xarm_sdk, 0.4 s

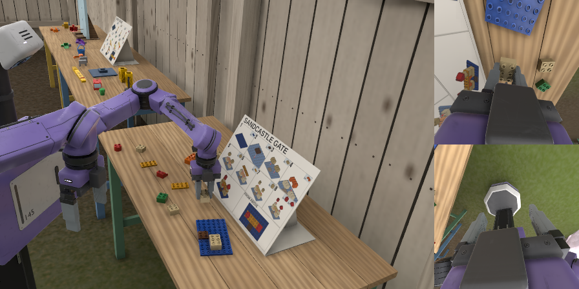R 341 -109 1011, 0 0 -100, 0 -100 0, 94. L 477 337 798, -1 0 -100, -87 -49 0, 30. Base. Camera 779 -699 1551, -22 86 -46, 96 28 6
right.set_servo_cartesian([341.2, -109.4, 1010.6, 179.9, -0.1, 0.1])
right.set_gripper_position(850)
left.set_servo_cartesian([476.5, 336.9, 798.3, 179.7, 0.4, -60.7])
left.set_gripper_position(275)
base.move(0.0, 0.0, 0.0)

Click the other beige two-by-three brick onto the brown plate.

right.set_servo_cartesian([341.3, -109.5, 1010.5, 180.0, -0.1, 0.1])
left.set_servo_cartesian([530.4, 251.4, 792.9, 180.3, 0.1, -65.6])
left.set_gripper_position(3)
